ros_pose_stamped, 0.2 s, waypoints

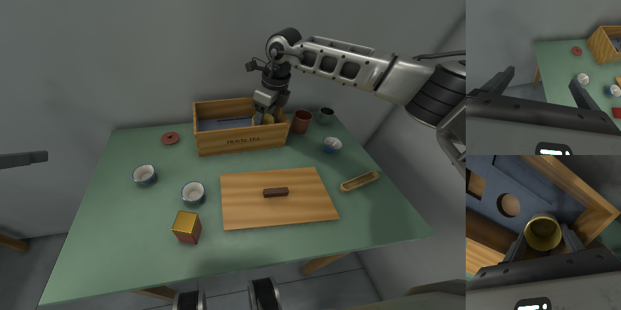R 545 -171 65, 6 7 -100, 72 -70 0, 67. L 411 365 160, 71 -28 -64, -37 -93 0, 110. Base. Head -9 49. Camera 117 -12 417, 65 -10 -75, -15 -99 0
right_pose: {position: {x: 0.5450, y: -0.1706, z: 0.0652}, orientation: {x: -0.920, y: -0.390, z: -0.041, w: 0.019}}
right_gripper: {position: 0.0668}
left_pose: {position: {x: 0.4112, y: 0.3647, z: 0.1600}, orientation: {x: 0.890, y: -0.172, z: 0.415, w: 0.080}}
left_gripper: {position: 0.1100}
base: {forward: 0.0000, left: 0.0000, turn_left: 0.000}
head: {pan: -0.149, tilt: 0.851}

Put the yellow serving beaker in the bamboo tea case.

right_pose: {position: {x: 0.5450, y: -0.1707, z: 0.0595}, orientation: {x: -0.920, y: -0.390, z: -0.041, w: 0.019}}
right_gripper: {position: 0.0594}
left_pose: {position: {x: 0.4111, y: 0.3647, z: 0.1601}, orientation: {x: 0.890, y: -0.172, z: 0.415, w: 0.080}}
base: {forward: -0.0002, left: 0.0000, turn_left: 0.000}
